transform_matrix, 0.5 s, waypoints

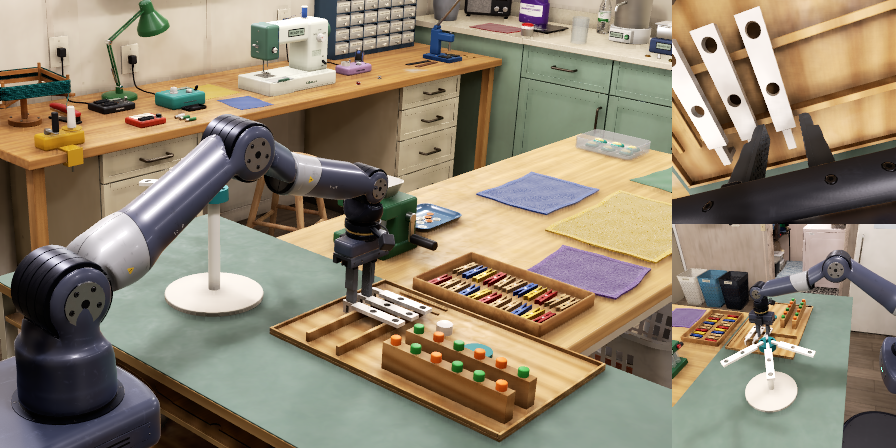R 705 -24 60, 0 0 -100, -100 1 0, 34. Base. Camera -689 -1161 869, 71 61 -35, 66 -75 4
matrix: -0.013 -1.000 -0.002 0.705 -1.000 0.013 0.002 -0.024 -0.002 0.002 -1.000 0.060; gripper: 0.034
base: 0.000 0.000 0.000

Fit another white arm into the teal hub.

matrix: -0.013 -1.000 -0.001 0.706 -1.000 0.013 0.002 -0.025 -0.002 0.001 -1.000 0.039
